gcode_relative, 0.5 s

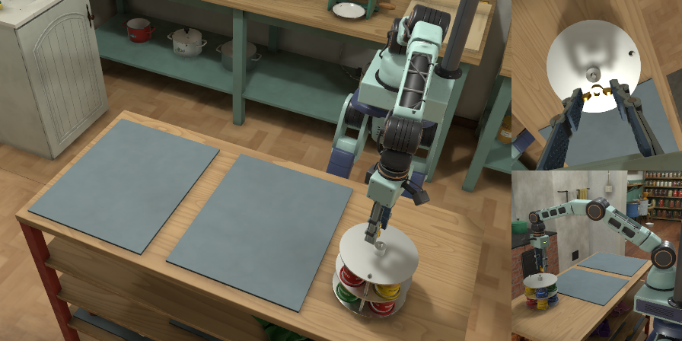R 674 97 1025, 0 0 -100, 98 -21 0, 46. Base. Camera 1590 157 1999, -68 -28 -68, -40 92 3

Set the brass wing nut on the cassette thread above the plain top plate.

G91 G1 X2.9 Y14.3 Z-3.5 A-0.3 B0.1 C0.4 S29.7
